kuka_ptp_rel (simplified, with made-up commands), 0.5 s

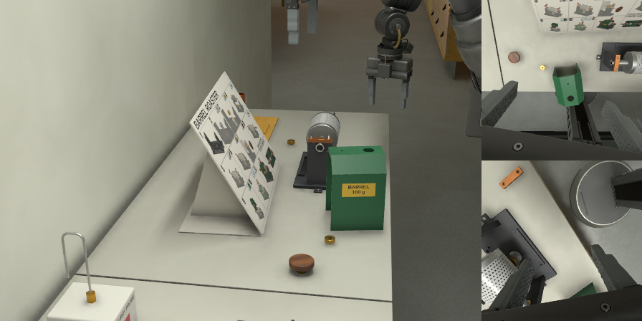R joints 117 6 -100 129 -68 17 130, 358 -48 209, 0 0 -100, -99 12 0, 75. L joints 156 25 -139 95 -78 56 139, 476 306 457, 0 0 -100, 0 -100 0, 110. Torso joints 838. Base. Camera 5 1678 754, 39 -84 -38, -91 -41 -3

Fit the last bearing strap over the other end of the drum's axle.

R: PTP_REL {A1 -8.64, A2 8.23, A3 -8.57, A4 -0.22, A5 -0.85, A6 -10.92, A7 -20.44}
R: GRIP(83.6)
L: PTP_REL {A1 -0.13, A2 -0.01, A3 -0.15, A4 -0.19, A5 0.03, A6 -0.01, A7 -0.20}
